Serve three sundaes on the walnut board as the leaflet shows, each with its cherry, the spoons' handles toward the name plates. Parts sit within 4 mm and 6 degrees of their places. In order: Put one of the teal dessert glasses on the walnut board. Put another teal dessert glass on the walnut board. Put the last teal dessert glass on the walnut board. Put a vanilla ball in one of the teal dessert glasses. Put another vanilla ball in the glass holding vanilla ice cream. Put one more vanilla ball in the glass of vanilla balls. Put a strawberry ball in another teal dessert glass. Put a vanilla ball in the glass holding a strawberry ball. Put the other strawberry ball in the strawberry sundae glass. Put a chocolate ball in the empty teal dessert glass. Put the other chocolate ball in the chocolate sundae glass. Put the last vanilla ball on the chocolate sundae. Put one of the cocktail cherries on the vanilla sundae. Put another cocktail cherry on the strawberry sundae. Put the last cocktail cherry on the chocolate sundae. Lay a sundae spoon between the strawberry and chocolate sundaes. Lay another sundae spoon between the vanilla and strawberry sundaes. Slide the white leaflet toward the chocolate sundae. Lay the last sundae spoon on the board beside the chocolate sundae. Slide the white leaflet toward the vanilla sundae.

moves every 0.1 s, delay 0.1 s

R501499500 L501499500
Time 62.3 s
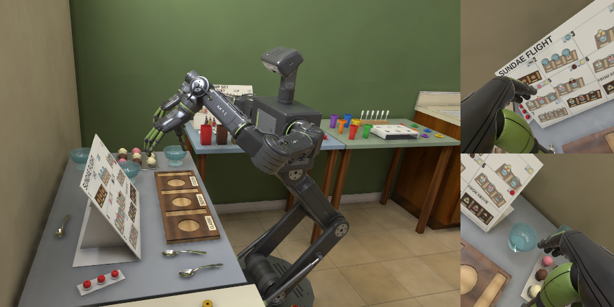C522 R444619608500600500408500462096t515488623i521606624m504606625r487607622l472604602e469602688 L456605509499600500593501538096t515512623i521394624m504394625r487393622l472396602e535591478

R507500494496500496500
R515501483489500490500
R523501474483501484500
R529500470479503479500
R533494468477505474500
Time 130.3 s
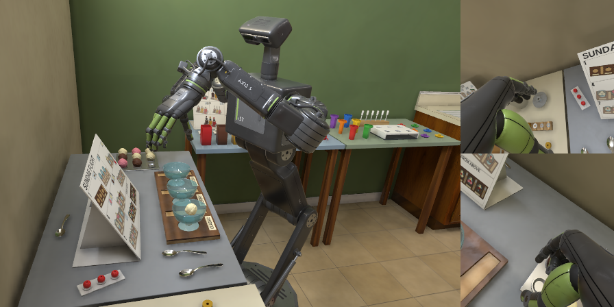C522 R427652627522595480415509448029t515516625i515578625m506543574r490540566l478539560e479555689 L467579461499600500576501565096t515512623i521394624m504394625r487393622l472396602e552565456

R481507547501526501500e504497500
R482509547500526500500e515514508
R482509547500526500500e522525512
R483509545500525500500e518528510
R486507537501521500500e513525507
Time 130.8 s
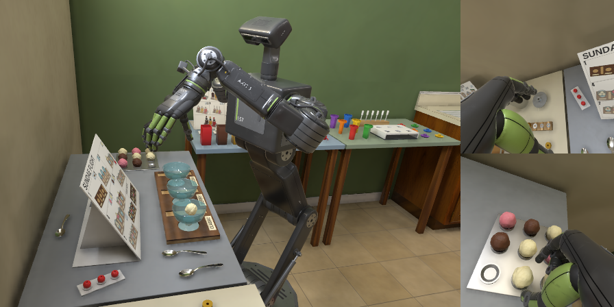C522 R414658654510595472400510499029t515516625i515578625m506543574r490540566l478539560e484557691 L467579461499600500576501565096t515512623i521394624m504394625r487393622l472396602e552565456

R490505528501516500500
R494502515501509501500
hold
hold
R502499500500500500500
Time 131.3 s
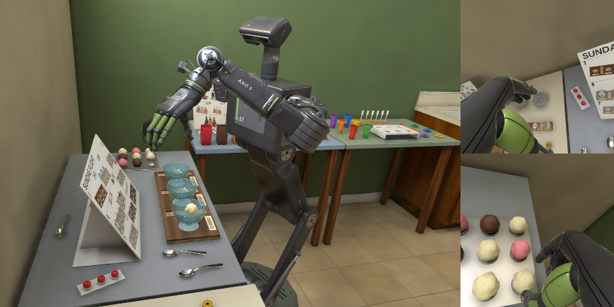C522 R408661666502596471403509523029t515516625i515578625m506543574r490540566l478539560e488565693 L467579461499600500576501565096t515512623i521394624m504394625r487393622l472396602e552565456

hold
R501499500
hold
hold
R501498499
R502498498
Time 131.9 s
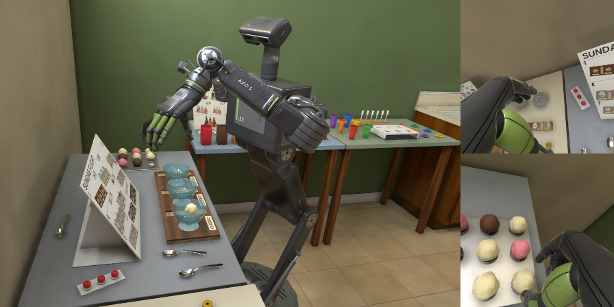C522 R408661666502596471403509523029t515516625i515578625m506543574r490540566l478539560e488565693 L467579461499600500576501565096t515512623i521394624m504394625r487393622l472396602e552565456

hold
hold
hold
R500509499t500495500i501504500
R500519498
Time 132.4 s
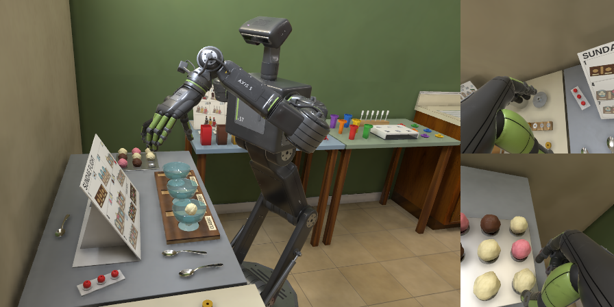C522 R408661666502596471403509523029t515516625i515578625m506543574r490540566l478539560e489565694 L467579461499600500576501565096t515512623i521394624m504394625r487393622l472396602e552565456

R500522498t500496500i500503500
R501521499
R501517499
R501511499
R501504500
